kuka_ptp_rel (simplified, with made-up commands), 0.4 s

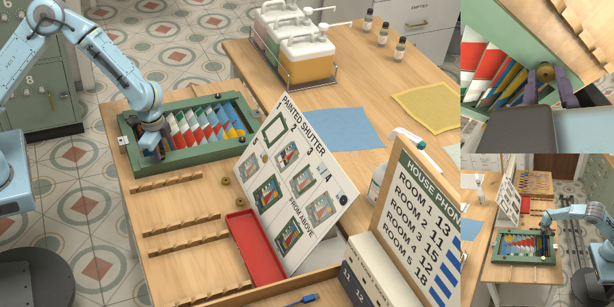R joints -18 43 -45 105 30 44 -21, 577 -137 907, 15 -12 -98, -63 -78 0, 25. Torso joints 494. Base. Camera 329 -1312 1968, 28 69 -67, 93 -36 2

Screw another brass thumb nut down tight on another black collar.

PTP_REL {A1 -2.66, A2 2.65, A3 -4.40, A4 -1.57, A5 -0.19, A6 3.74, A7 9.56}
GRIP(0.0)
